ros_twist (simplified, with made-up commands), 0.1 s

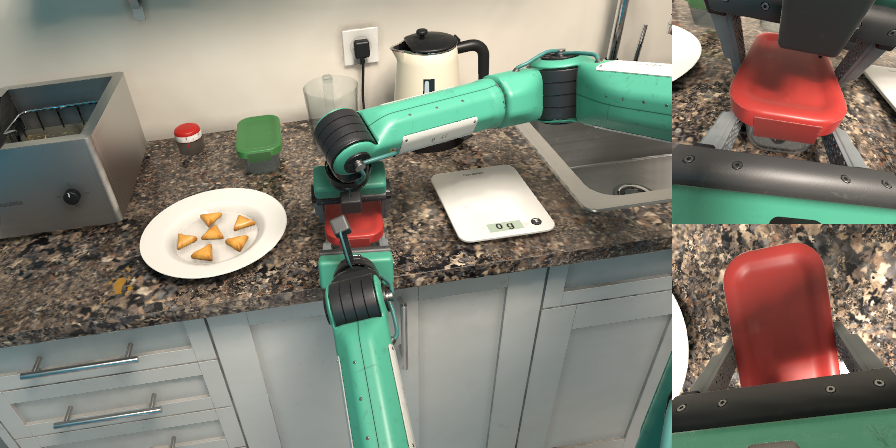R 654 -179 971, 27 -34 -90, -78 -62 0, 97. L 626 -143 942, 60 -76 -26, -78 -62 0, 78. Camera 150 424 1535, 54 -59 -60, -78 -62 -9

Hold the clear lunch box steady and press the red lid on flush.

right_twist: {linear: {x: -0.005, y: 0.000, z: -0.030}, angular: {x: 0.00, y: 0.00, z: 0.00}}
right_gripper: {position: 0.087}
left_twist: {linear: {x: 0.000, y: 0.001, z: 0.000}, angular: {x: 0.00, y: 0.00, z: 0.00}}
left_gripper: {position: 0.072}
